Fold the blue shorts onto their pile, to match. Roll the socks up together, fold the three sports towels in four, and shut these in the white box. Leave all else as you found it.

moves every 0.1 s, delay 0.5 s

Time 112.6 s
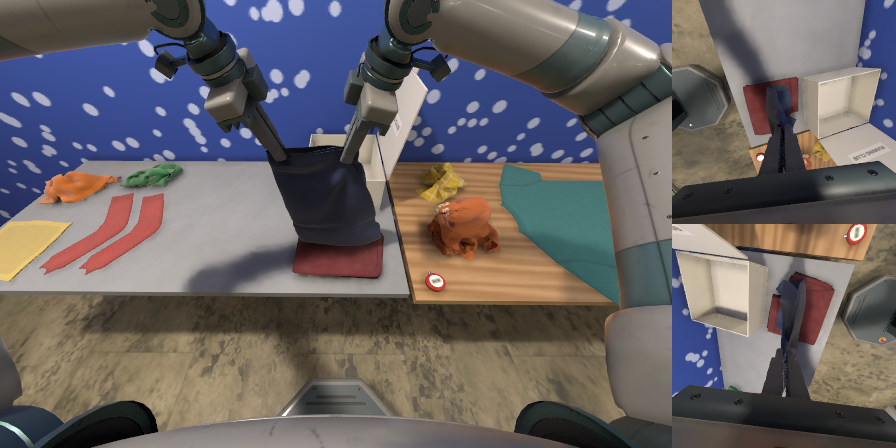C549 R505569356474593526500526404006e603530330 L471568357526593525500474596005e374514311 E500549

R500498480 L500499480
R501498487 L500499487
hold
hold
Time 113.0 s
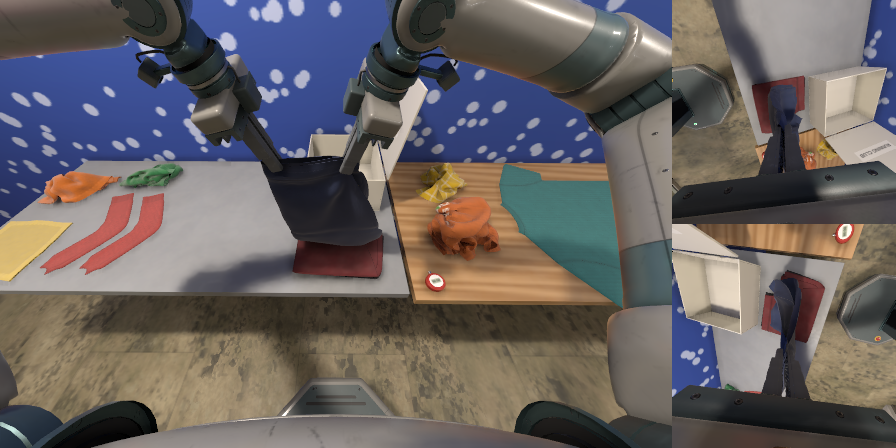C549 R505569346474593526500527404006e604528330 L470568347526593526500473596005e371513308 E500549

hold
hold
hold
hold
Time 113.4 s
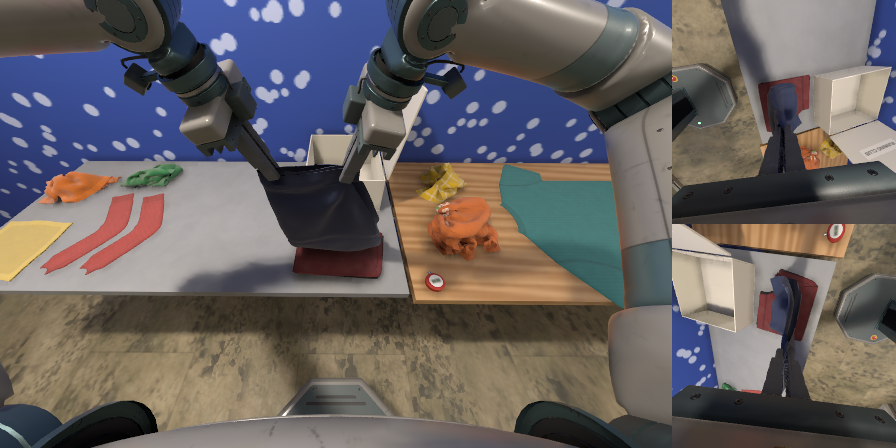C549 R504569341474593525500526404006e604527330 L470568342526593525500474597005e370512306 E500549

hold
hold
hold
hold
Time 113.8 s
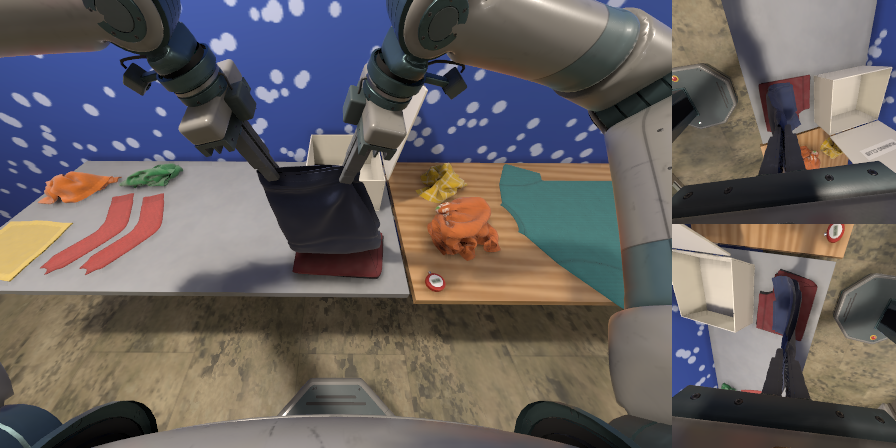C549 R504569341474593525500526403006e604527330 L470568342526593525500474597005e370512306 E500549

hold
hold
hold
hold
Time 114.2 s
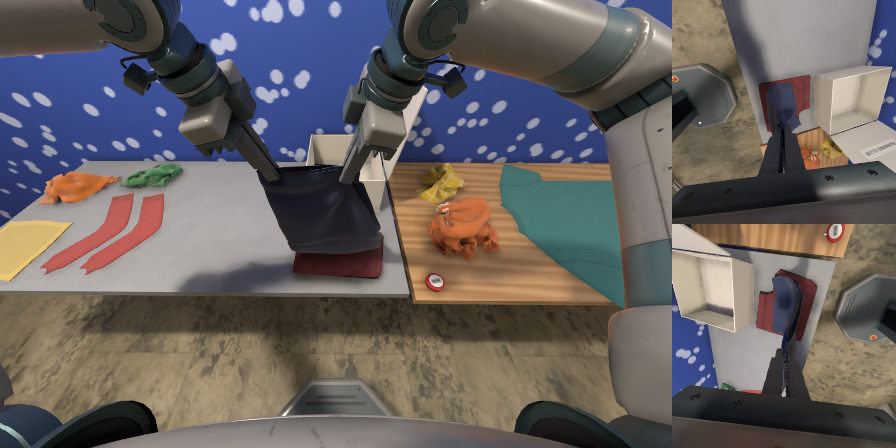C549 R505569341474593525500526403006e604527330 L470568342526593525500474597005e370512306 E500549

hold
hold
hold
hold
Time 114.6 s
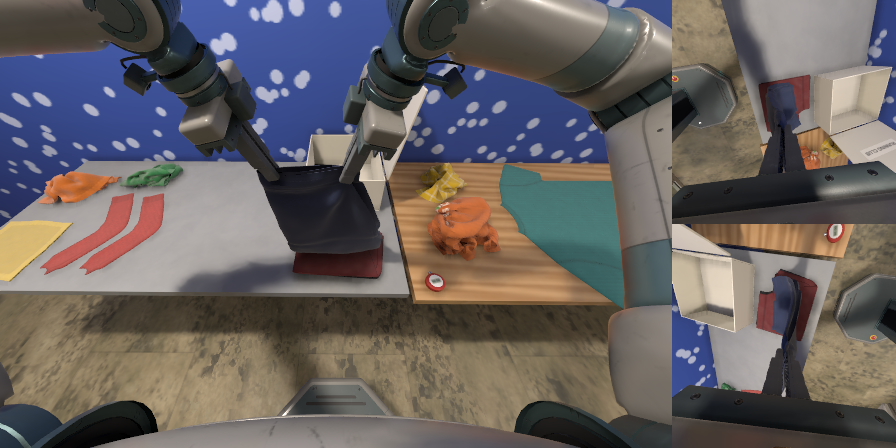C549 R505569341474593525500526403006e604527330 L470568342526593525500474597005e370512306 E500549

hold
R500508495 L501508495
R500518491 L501518491
R501528487 L501528487
R502532486 L502533486
R502535487 L502535487
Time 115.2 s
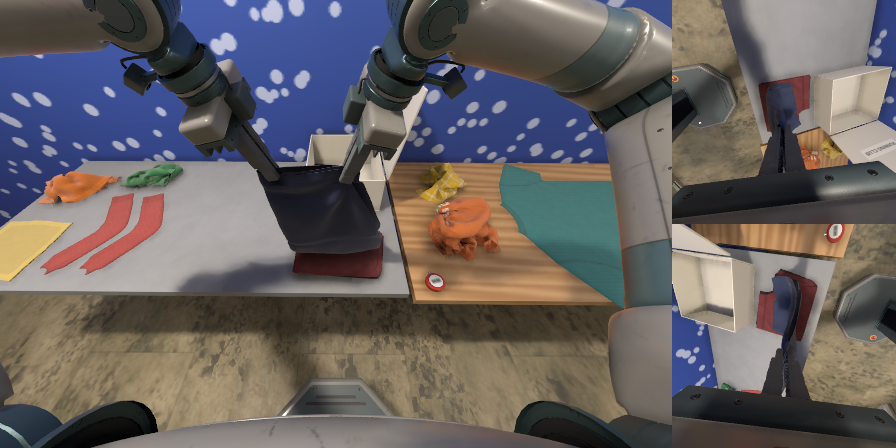C549 R505569341474593525500526403006e604527330 L470568342526593525500474597005e370512306 E500549

R501534489e503521502 L502535490499500500500e500514507
R501532494498500500500e503520502 L501532494498500500500e500515507
R501529498497500500500 L501529498497500500500
R501527503496500500500 L501527502496500500500
